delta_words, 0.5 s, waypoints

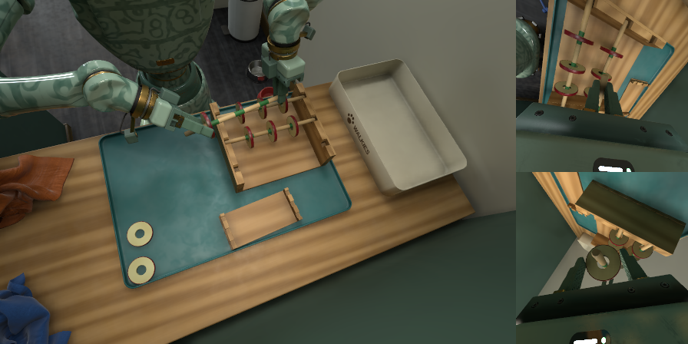R -66 539 302, 84 55 -4, -38 64 67, 62. L 123 539 408, 13 97 -23, 47 -26 -84, 10. Base. Camera 1527, 11 93 34, 99 -12 0

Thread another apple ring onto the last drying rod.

R right 97 down 1 away 56 tipaway 0 close 2 L right 0 tipaway 0 close 10 B500500500
